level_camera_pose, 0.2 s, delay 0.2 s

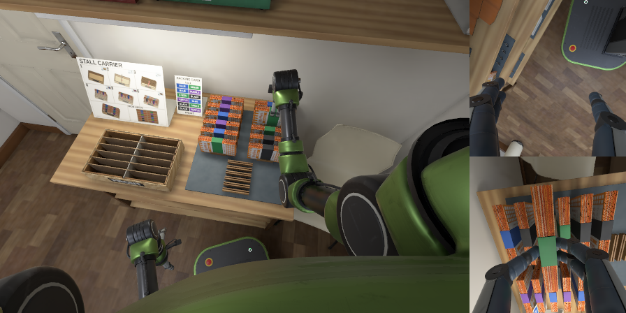R 176 700 598, 0 100 3, -17 3 -98, 20, tips 0 -19 145, 12 18 146, -12 18 147. L -278 918 59, -6 99 16, 35 17 -92, 126, tips 0 75 145, 12 -74 147, -12 -74 147. Base. Head -15 62. Camera 904, 0 89 47, 100 0 0
R544675400500600503483503402020t500500500i500500500m500500500 L431729265494599516535517408126t500500500i500500500m500500500 B500500500 E500500

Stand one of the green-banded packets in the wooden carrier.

R528665391501600503476503403005t500511496i500491497m500490497 L430729265494598516535517408126
